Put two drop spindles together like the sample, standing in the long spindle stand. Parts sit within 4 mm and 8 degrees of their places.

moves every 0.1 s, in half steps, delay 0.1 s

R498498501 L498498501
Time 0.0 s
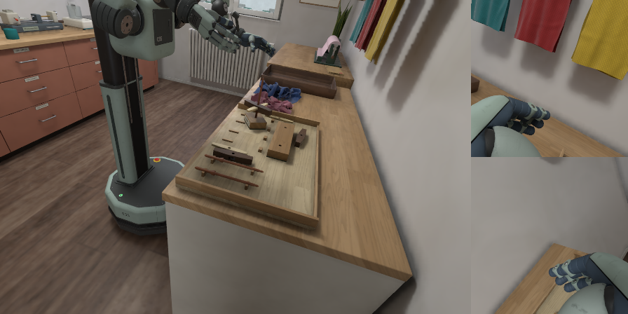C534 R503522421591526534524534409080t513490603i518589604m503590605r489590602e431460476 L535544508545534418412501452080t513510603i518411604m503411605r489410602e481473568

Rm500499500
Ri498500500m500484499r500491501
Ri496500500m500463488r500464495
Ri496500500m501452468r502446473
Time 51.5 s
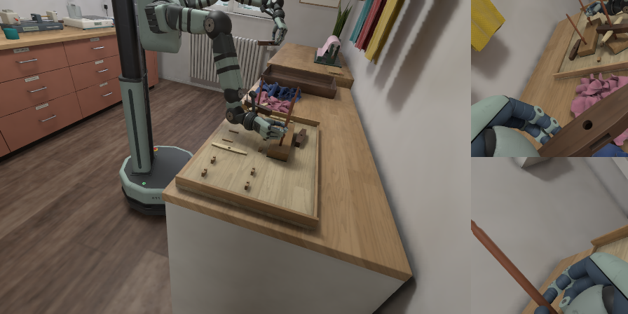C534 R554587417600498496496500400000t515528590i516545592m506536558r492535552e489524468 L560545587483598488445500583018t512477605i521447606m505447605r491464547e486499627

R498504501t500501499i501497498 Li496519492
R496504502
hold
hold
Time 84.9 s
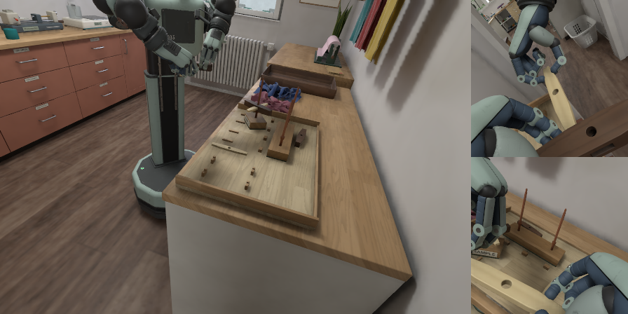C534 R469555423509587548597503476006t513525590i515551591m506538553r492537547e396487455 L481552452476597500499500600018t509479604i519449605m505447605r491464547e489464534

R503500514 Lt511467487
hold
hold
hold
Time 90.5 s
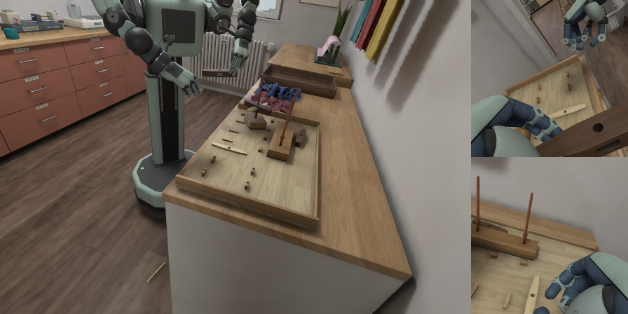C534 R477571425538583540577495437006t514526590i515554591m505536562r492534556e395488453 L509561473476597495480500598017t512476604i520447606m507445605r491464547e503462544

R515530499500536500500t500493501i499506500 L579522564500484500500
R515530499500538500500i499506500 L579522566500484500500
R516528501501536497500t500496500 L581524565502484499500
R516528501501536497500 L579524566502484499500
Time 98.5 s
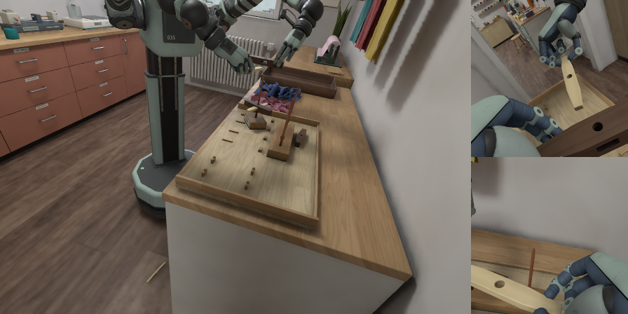C534 R513546427533581549583500444005t515526590i516550592m505537553r492536547e418492457 L543542456465593508527502596017t513477605i520447606m506446605r491464547e535488536

R503480505 L488488486
hold
hold
hold
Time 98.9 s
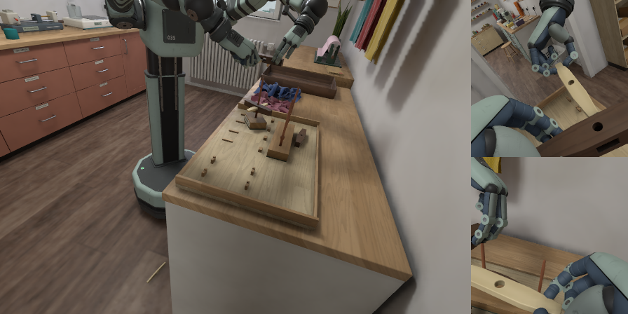C534 R514543427529581551587500451005t515526590i516550592m505537553r492536547e419493457 L542540453464593509531503595017t513477605i520447606m506446605r491464547e536490535

hold
hold
hold
L496500502
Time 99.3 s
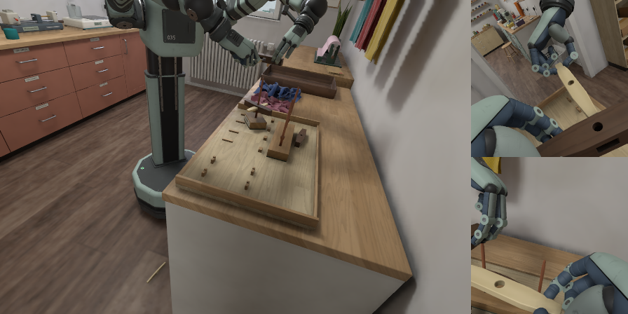C534 R514543427529581551587500451005t515526590i516550592m505537553r492536547e419493457 L542540453464593509531503595017t513477605i520447606m506446605r491464547e536490535

hold
hold
hold
R498504505509504500500
R500508509515508499500
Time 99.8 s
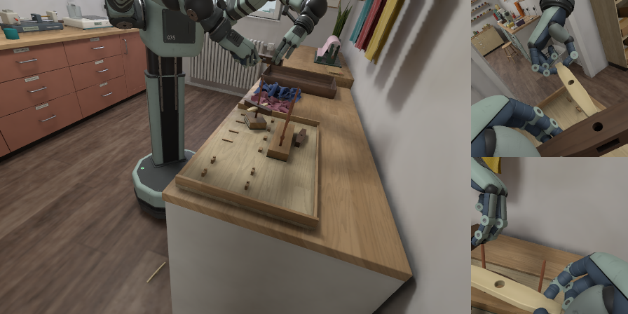C534 R514543428530579553586501450005t515526590i516550592m505537553r492536547e419494456 L542541453464593509531503595017t513477605i520447606m506446605r491464547e536490535

R499506507513506498500
hold
hold
hold
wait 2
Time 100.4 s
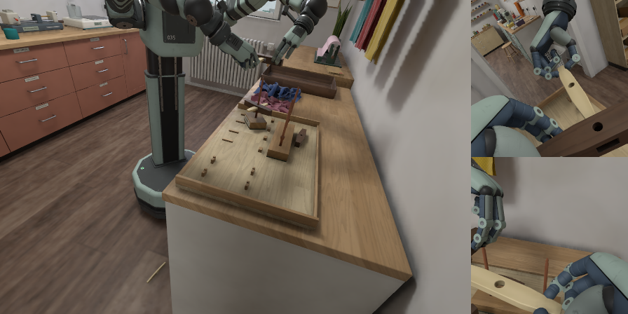C534 R515544428532576556585503448005t515526590i516550592m505537553r492536547e419495455 L541541453464593509531503595017t513477605i520447606m506446605r491464547e536490535

R495498503
R496498504
hold
hold
hold
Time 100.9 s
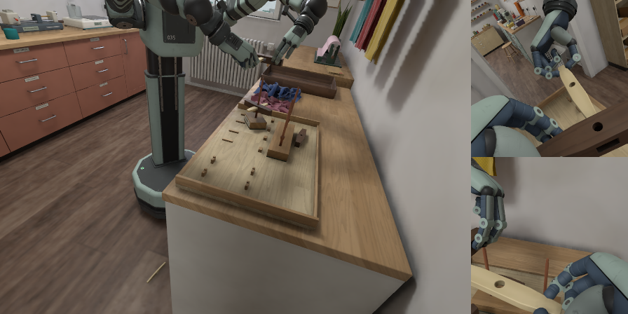C534 R514544429532576556585503447005t515526590i516550592m505537553r492536547e418494455 L541541453464593509531503595017t513477605i520447606m506446605r491464547e536490535

R499500503501500502500
R501502506
R503500510
R501498511
hold
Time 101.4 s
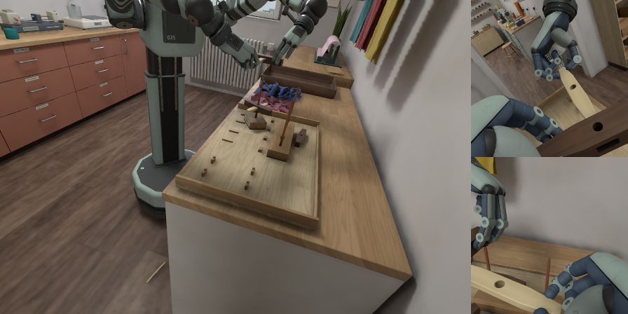C534 R515545430531576557585504447005t515526590i516550592m505537553r492536547e419494456 L542541453464593509531503595017t513477605i520447606m506446605r491464547e536490535

hold
R496498502500502500500
hold
hold
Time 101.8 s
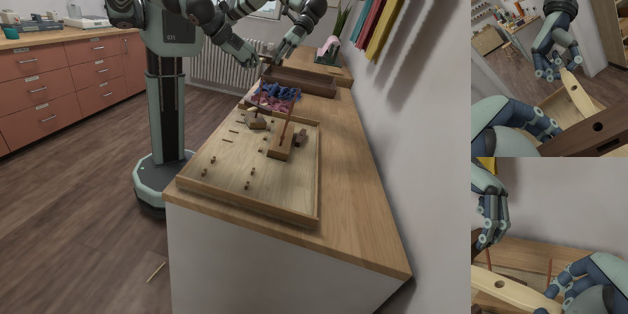C534 R515545430531576557585504447005t515526590i516550592m505537553r492536547e419494456 L541541453464593509531503595017t513477605i520447606m506446605r491464547e536490535

R502500508
R506498517
R512498528
R515498535
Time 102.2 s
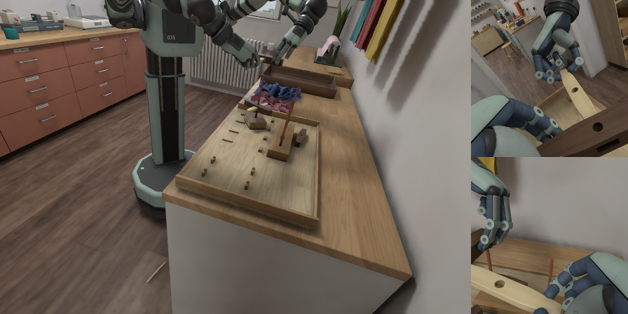C534 R517544432532576556585504447005t515526590i516550592m505537553r492536547e420493457 L541541453464593509531503595017t513477605i520447606m506446605r491464547e536490535

R515498535
R515498535
R515498535
R515498535
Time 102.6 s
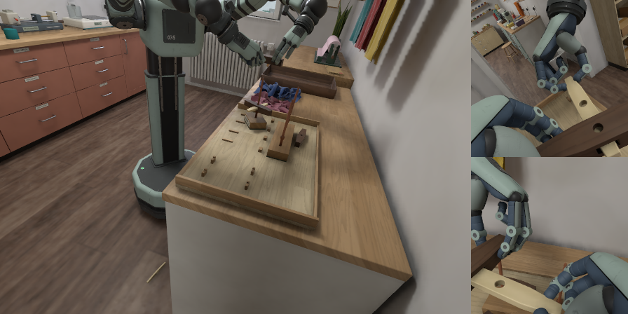C534 R520544438532576556585504447005t515526590i516550592m505537553r492536547e421491459 L542541453464593509531503595017t513477605i520447606m506446605r491464547e536490535

R512498530499500498500
R509498527
R504498518
R501498511
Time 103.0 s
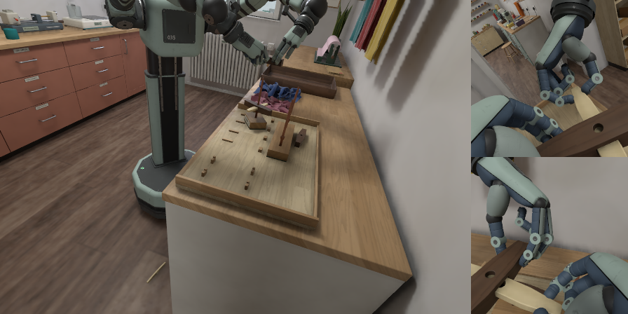C534 R524544445532576556585504447005t515526590i516550592m505537553r492536547e423489461 L542541453464593509531503595017t513477605i520447606m506446605r491464547e536490535

hold
R499500503
hold
R496498502
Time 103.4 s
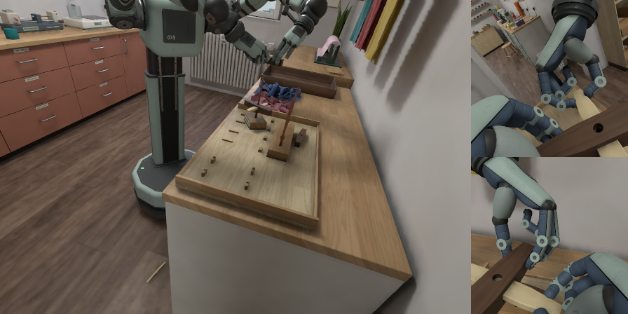C534 R525544446532576556585504447005t515526590i516550592m505537553r492536547e424489461 L542541453464593509531503595017t513477605i520447606m506446605r491464547e536491535

hold
R497498504
R498500505
hold
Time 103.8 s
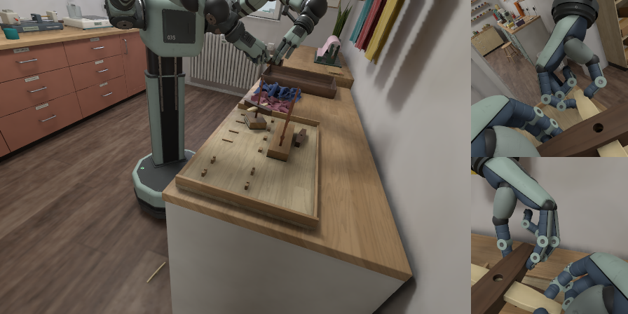C534 R525544446532576556585504447005t515526590i516550592m505537553r492536547e424489462 L542541453464593509531503595017t513477605i520447606m506446605r491464547e536490535

R497498504
hold
hold
Rt500503499i500496498
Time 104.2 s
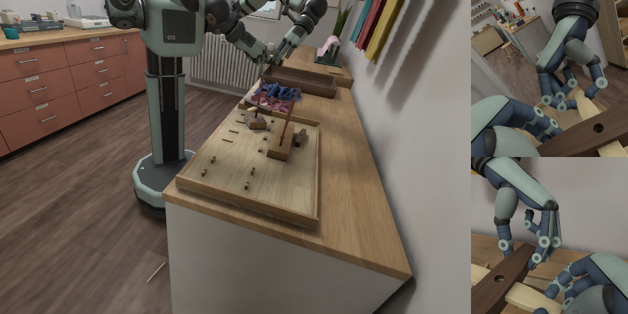C534 R525544447532576556585504447005t515526590i516550592m505537553r492536547e424489462 L542541453464593509531503595017t512477605i520447606m506446605r491464547e536490535

Rt500501500i500499500
Rt500499500i500501500
hold
Rt500499500i500501500
Rt500499500i500501500
Rt500496501i500503500
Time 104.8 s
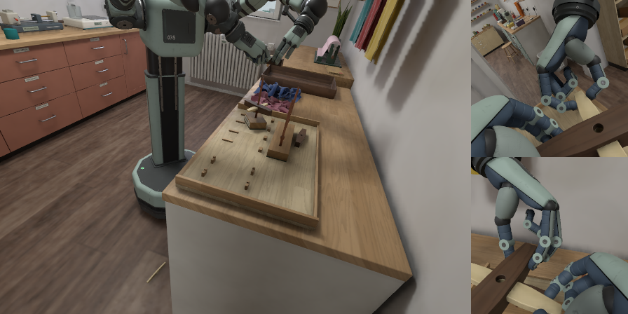C534 R525544447532576556585504447007t515524590i515551592m505537553r492536547e424489462 L542541453464593509531503595017t512477605i520447606m506446605r491464547e536490535

Rt499495500i499507500m500499503r500499502
Rm500500505r500499504
Rt499499500i499504500m500499506r500499504
Rm500500505r500499505
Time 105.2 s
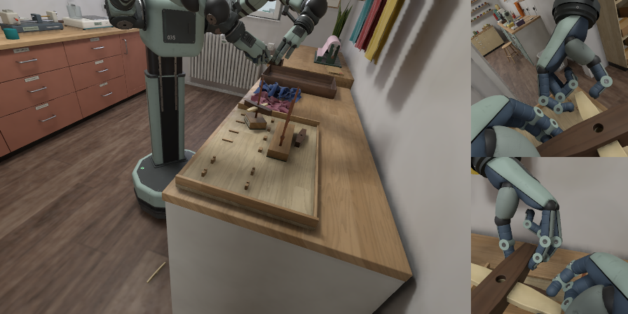C534 R525544447532576556585504447014t514520591i515557592m505537556r492535549e424489462 L542541453464593509531503595017t512477605i520447606m506446605r491464547e536490535

R494494496t500498500i500503500m500500504r500499504
R490490489t500498500r500500504
R482484473m500500502r500500502
R472478458
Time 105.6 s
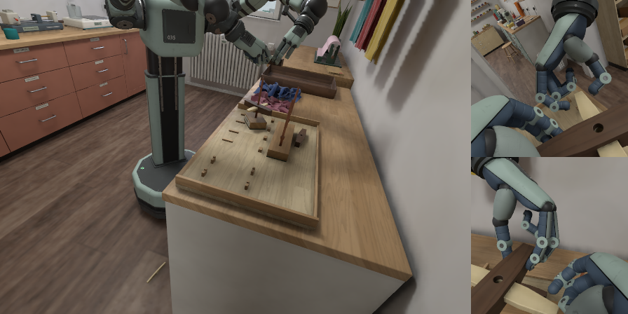C534 R524543446532576556585504447017t514518591i514560592m505537561r492534554e423489461 L542541453464593509531503595017t512477605i520447606m506446605r491464547e536490535

R465478448
R460480446 L496498500502498499500
R442480455501508497500 L500502496502484499500
R423480471503516496500 L504506491500470500500
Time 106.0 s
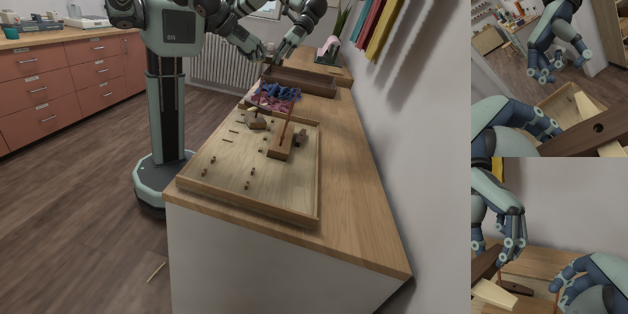C534 R518539435532576556585504447018t514518591i514561592m505536562r492534555e419490459 L542541453464593509531502595017t512477605i520447606m506446605r491464547e536490534

R405480489504522494500 L506506490500462500500
R394484501503526492500 L506506490499460498500
R391492505503530492500 L508508489499462498500t504470487
R392500507505530493500 L509510487500462500500
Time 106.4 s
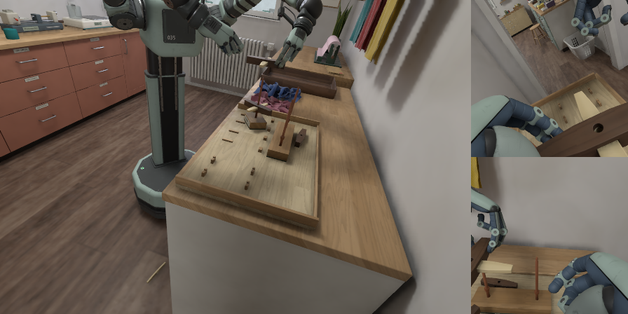C534 R499536431544573552575501434018t514518591i514561592m505536562r492534555e399481459 L543542450463593500505502600017t512477605i520447606m506446605r491464547e532484536

R396512507505528493500 L511510486500462500500
R398522506504528494500e397506513 L509510487500462500500
R398530506504528494500e397518513 L510508488499460498500
R402532506504526494500e408524517 L508508489499462498500
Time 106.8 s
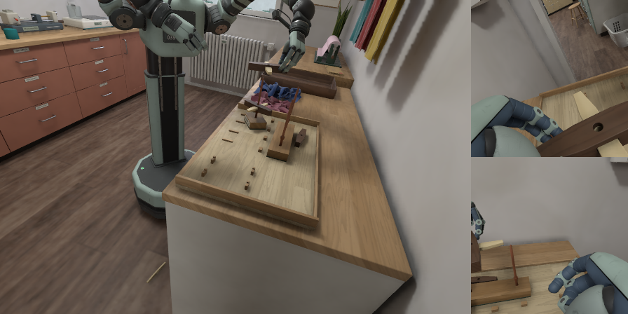C534 R477538433559568543558500419018t514518591i514561592m505536562r492534555e375478464 L546545446464593490477502597017t513477605i520447606m506446605r491464547e527479536

R419530507504522494500e426524517 L508508489499462498500
R441522507503516496500e446522513 L509508487500462500500
R469512504502508499500 L512508488500462500500
L510510488500462500500
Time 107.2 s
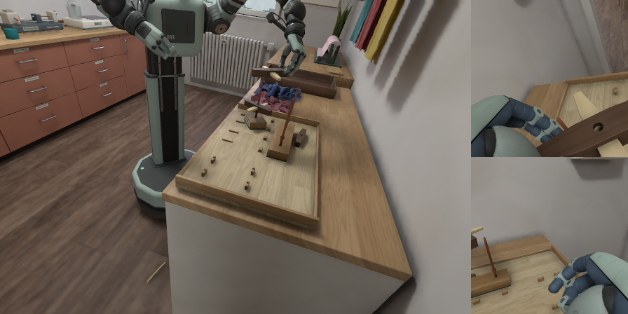C534 R459544434569564533543500410018t514518591i514561592m505536562r492534555e356484468 L548547443470593479447502585017t513477605i520447606m506446605r491464547e520476533

L510510488498462501500
L509508487498462501500
L507508487500462500500
L507508487499462498500
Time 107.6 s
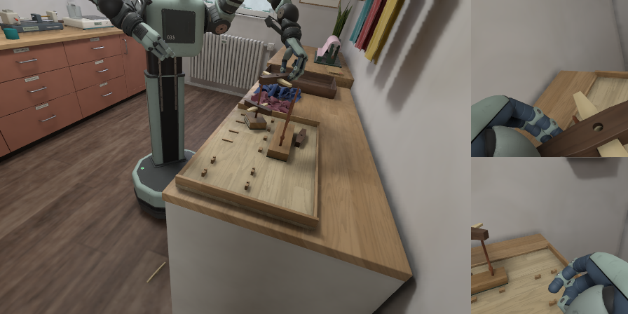C534 R459545434569564534544500410018t514518591i514561592m505536562r492534555e356484468 L550549440476593472427502569017t513477605i520447606m506446605r491464547e516476530

L507508487499462498500
L507508487500462500500
L510510488500462500500
L510510488500462500500
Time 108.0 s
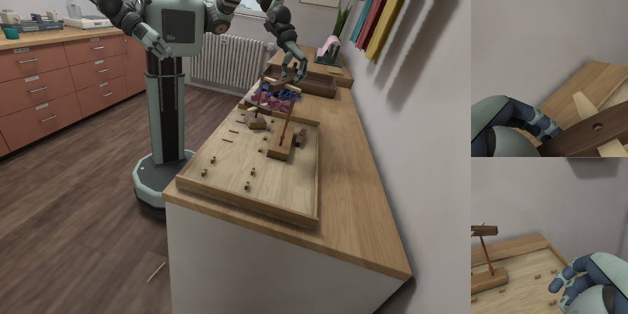C534 R459545434569564534544500410018t514518591i514561592m505536562r492534555e357484468 L553551436485593467411502545017t513477605i520447606m506446605r491464547e509478523

L507508487500462500500
L505508488500464500500
L506508490500470500500
L505506493500476500500
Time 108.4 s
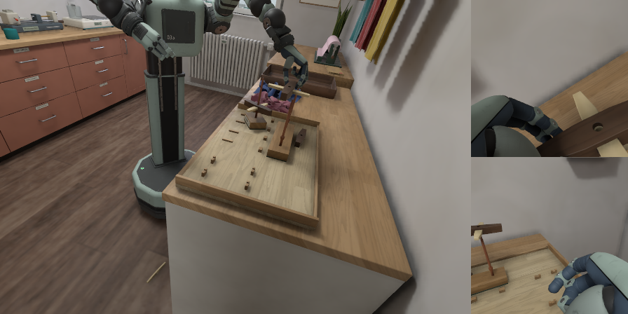C534 R459545434569564534544500410018t514518591i514561592m505536562r492534555e357484468 L555554433495593464402502518017t513477605i520447606m506446605r491464547e504483515

L504502498499486498500
hold
hold
hold
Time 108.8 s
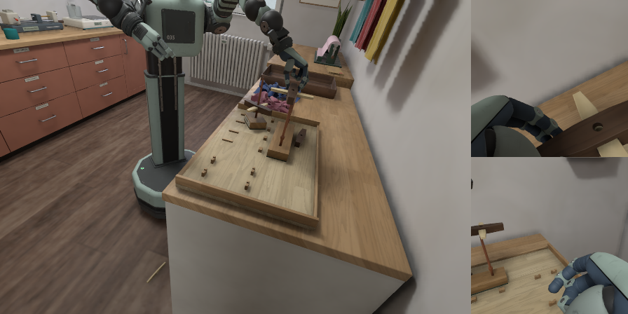C534 R459545434569564534544500410018t514518591i514561592m505536562r492534555e357484468 L556555431500593464400503507017t513477605i520447606m506446605r491464547e502487512

hold
R502498504 L503498505
R504498503
L503498505
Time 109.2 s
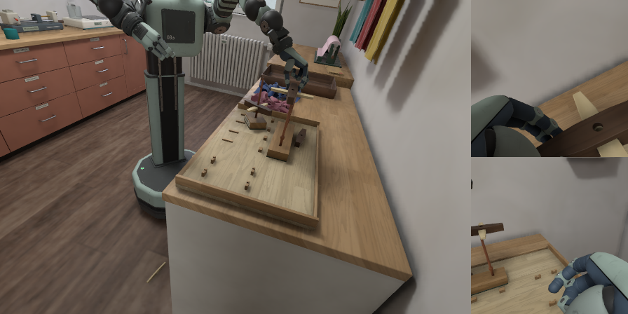C534 R459545434569564534544500410018t514518591i514561592m505536562r492534555e357484468 L556554432500593464400503507017t513477605i520447606m506446605r491464547e502487512

R502498504
L502498504
hold
L503500505
L505504506498502501500
L510510506497504504500
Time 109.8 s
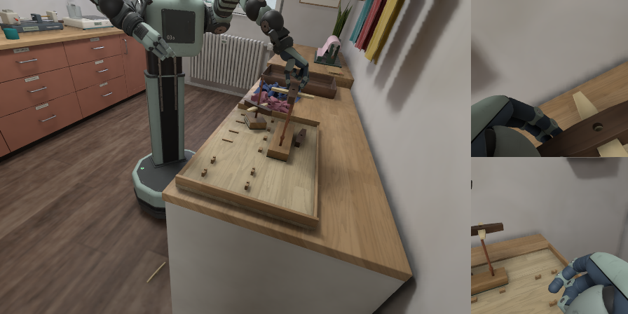C534 R459545434569564534544500410018t514518591i514561592m505536562r492534555e357484468 L556555432500593464400503507017t513477605i520447606m506446605r491464547e502487512

L512512505496504504500
L510514506496504502500t502470487m499513494
L505512506
L502510504
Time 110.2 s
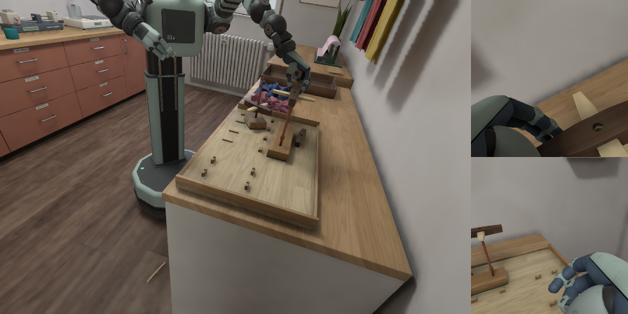C534 R459545434569564534544500410018t514518591i514561592m505536562r492534555e357484468 L558557432497592462400501510017t513477605i520447606m506446605r491464547e506487513

L499510503
L499510503
L500510504
L500512504
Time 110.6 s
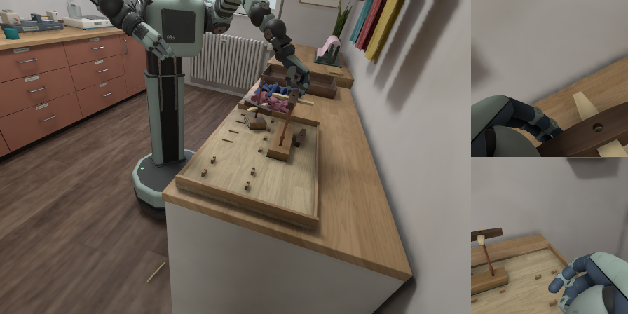C534 R459545434569564534544500410018t514518591i514561592m505536562r492534555e357484468 L558560432497592462401501510017t513477605i520447606m506446605r491464547e506488513

L500514504
L499512503
L499510503
L501506502
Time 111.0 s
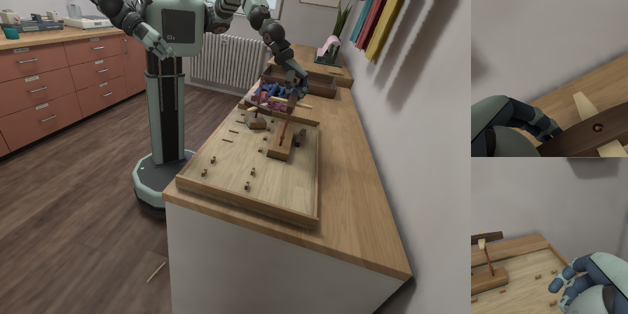C534 R459545434569564534544500410018t514518591i514561592m505536562r492534555e357484468 L558563433497592462401501510017t513477605i520447606m506446605r491464547e506489512

L502502504
hold
hold
hold
L499512503498500501500t502473489i497514495m499512495
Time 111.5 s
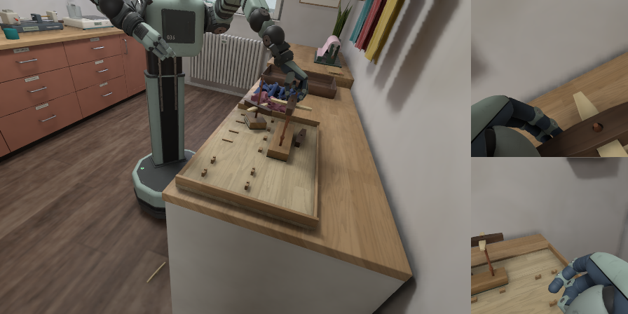C534 R459545434569564534544500410018t514518591i514561592m505536562r492534555e357484468 L558564432497592462401501510017t513477605i520447606m506446605r491464547e507490512

L498528501t501478492i498511496m499509496
L500544500t501482494i498510497m500508497
L500552500500498500500t500484496i499508498m500506498
L500558500t500486496i499507498
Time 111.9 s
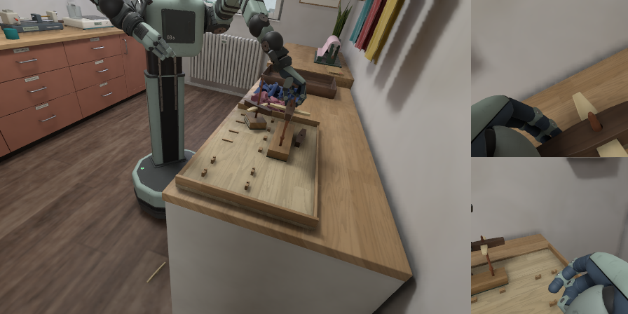C534 R459545434569564534544500410018t514518591i514561592m505536562r492534555e357484468 L558570432497592461401501510018t513477605i519447606m505446605r491464547e508493510

L499558498t500487497m500505499
L499556498498500501500t500488497i500506498m500504499
L498554501t500489497i500505498
L499540503497498499500
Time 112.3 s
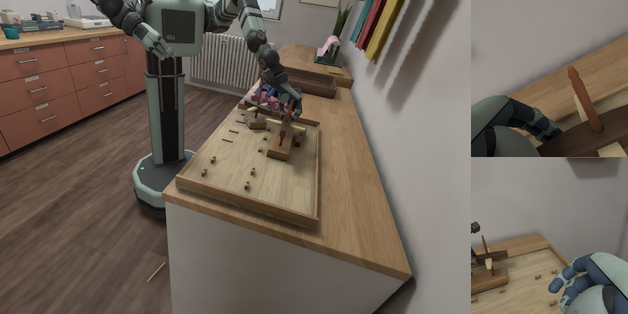C534 R459545434569564534544500410018t514518591i514561592m505536562r492534555e357484468 L558583431497592462400501509019t512478605i519447606m506446605r491464547e509501506

L501524502t501490498
L499512503i499505499
L499508503
Lm500504499
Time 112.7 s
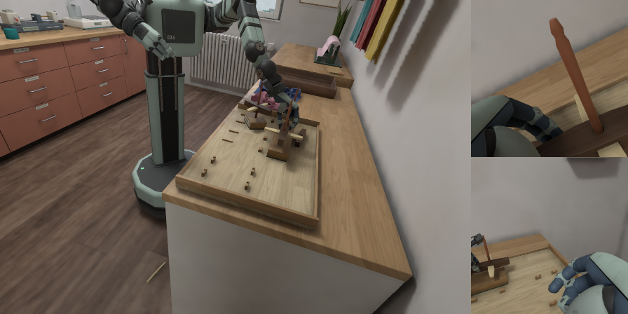C534 R459545434569564534544500410018t514518591i514561592m505536562r492534555e357484468 L558589431498592461400501508019t512478605i520447606m506446605r491464547e509506505

hold
Li500504499
Lr500501501
Lt500491498
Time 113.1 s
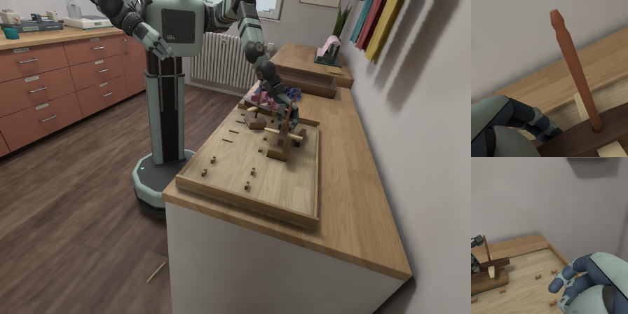C534 R459545434569564534544500410018t514518591i514561592m505536562r492534555e357484468 L558590431498592461400501508019t512478605i519446606m506445606r491464547e509506505

L502500504t500492498m499503499
L504500503r500500501
Lt501493498i499503499
L502498504r500500501
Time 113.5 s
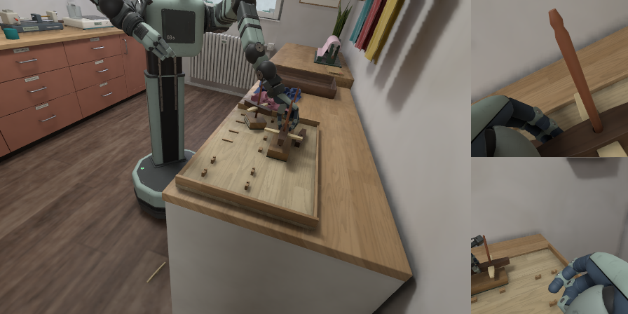C534 R459545434569564534544500410018t514518591i514561592m505536562r492534555e357484468 L558590431498592461400501508020t512478605i520447606m506445606r491464548e509507505

Lr500501501
Li500503499
Lt500495499i500502499m500502499
Lt500498500i500501500m500501500r500499500
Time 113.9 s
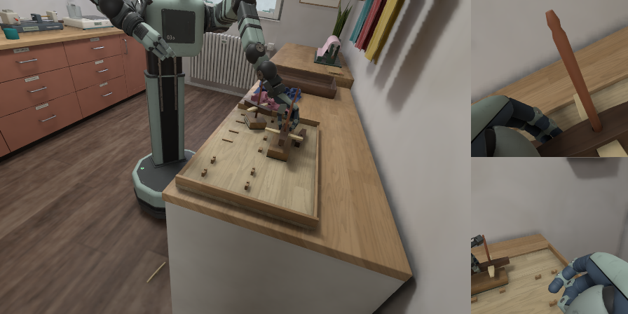C534 R459545434569564534544500410018t514518591i514561592m505536562r492534555e357484468 L558590431498592461400501508020t513478605i519446606m505445606r491465549e510507505

Lt500501500i499500500m500499500
Li500499500
Lt500501500i500499500m500499500
Lt500501500i500498500m500499500
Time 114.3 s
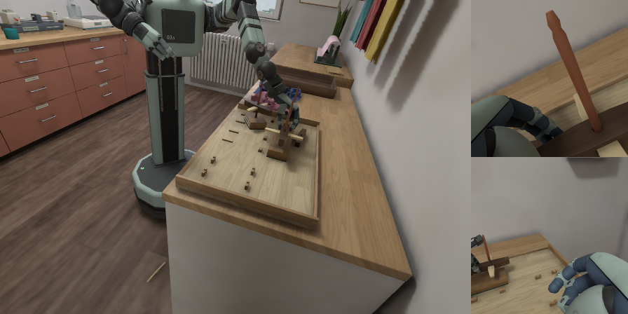C534 R459545434569564534544500410018t514518591i514561592m505536562r492534555e357484468 L558590431498592461400501508022t512480605i519445606m505444606r491464549e510507505

Lt500503500i500497500m500497500
Lt500506500i500492500m500493500r500501501
Li500492500m500493500r500501503
Lt500503500r500502505
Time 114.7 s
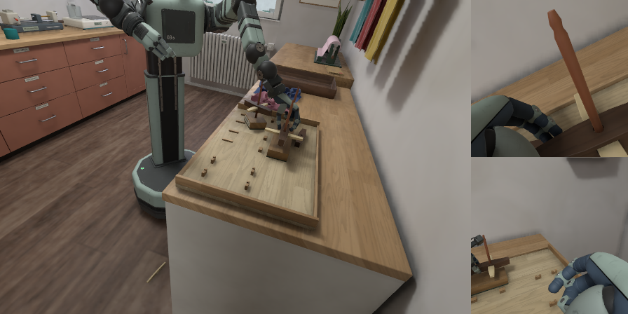C534 R459545434569564534544500410018t514518591i514561592m505536562r492534555e357484468 L558590431498592461400501508033t512485605i519438606m505438606r492465550e510507505

Li500498500r500501504
Lr500501503
hold
Lr500500501
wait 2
R492508497500498504500 L502490504i501499500m500499500
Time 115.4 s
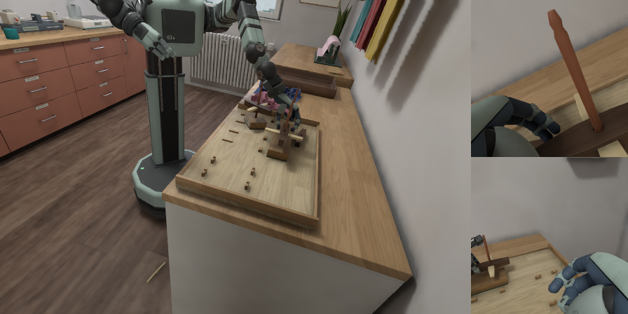C534 R459545434569564534544500410018t514518591i514561592m505536562r492534555e357484468 L558590431498592461400501508037t512486605i519436606m505436606r492466555e510507505

R483520488498494510500 L500478504
R473532478496492515500 L493460508501502502500
R466538472497490517500 L484448517
R463540471498488519500 L464448536502504499500
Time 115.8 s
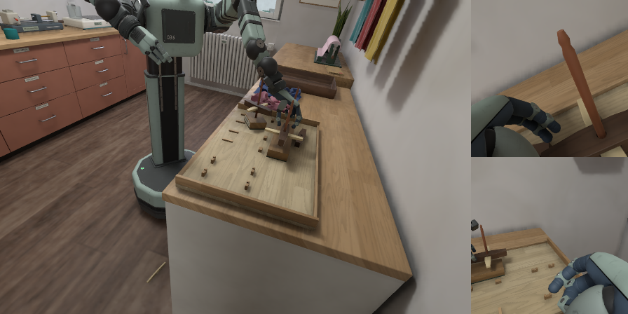C534 R455550430562570536548503412018t514518591i514561592m505536562r492534555e357484467 L557584431497592461400501509037t512486605i520435606m505435606r492466555e509500507

R463542471497488521500 L442454553502506499500
R464542473496488520500 L430458562503508501500
R466540472496488520500 L431460563503506501500
R466542472496488520500 L431462563503506501500
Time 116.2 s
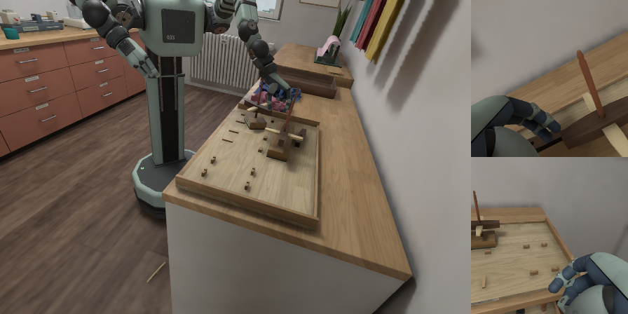C534 R446560424548578540555509417018t514518591i514561592m505536562r492534555e361485464 L545574442495592462401501514037t512486605i520435606m505435606r492466555e503483515

R468542471496488520500 L430462562504508500500
R467542469496490520500 L430462562504508500500
R465542470497490521500 L428460562503508501500e454448547
R464542473497488521500 L428460562503508501500
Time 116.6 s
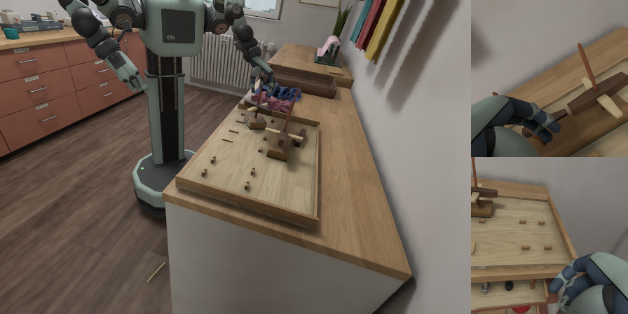C534 R438570417532585542560516422018t514518591i514561592m505536562r492534555e367486461 L529566455493593464402501520037t512486605i520435606m505435606r492466555e494470526

R467540474496488520500 L432462561503506501500e471458554
R473534478496490515500 L445468552503506501500e494470547
R481524485499494512500 L461478537503504501500e497480535
R491512491499496507500 L478488520503502501500
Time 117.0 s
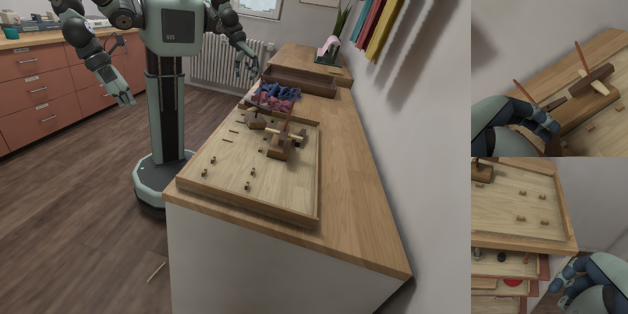C534 R431578412518589542564522426018t514518591i514561592m505536562r492534555e372487457 L516559466492594466403501524037t512486605i520435606m505435606r492466555e490464535

R497504499 L493496508
hold
hold
L501498502
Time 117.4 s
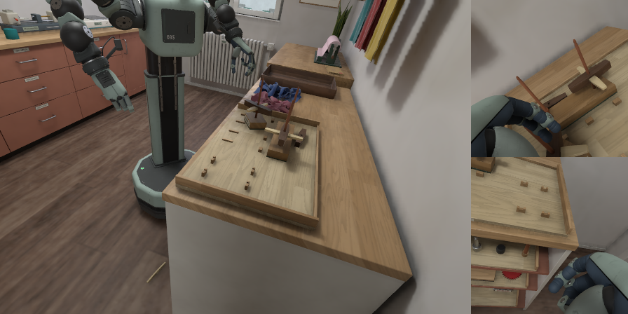C534 R429580411514590542564524427018t514518591i514561592m505536562r492534555e374488457 L514558469491594467403500525037t512486605i520435606m505435606r492466555e489462537

hold
B500498501
B500492503
B499483506
B499474510
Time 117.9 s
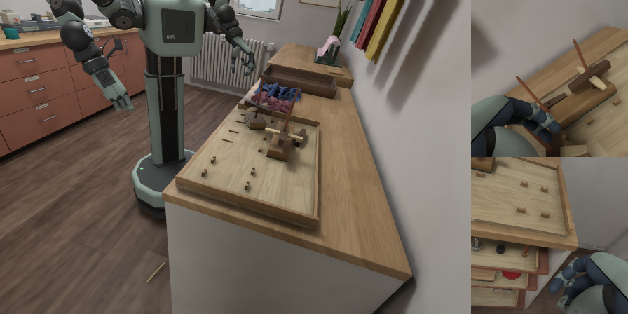C534 R429579410514590542565524428018t514518591i514561592m505536562r492534555e371488454 L513558468491594467403500525037t512486605i520435606m505435606r492466555e486462536

B498466514
B498458516
B498452518
B499447520
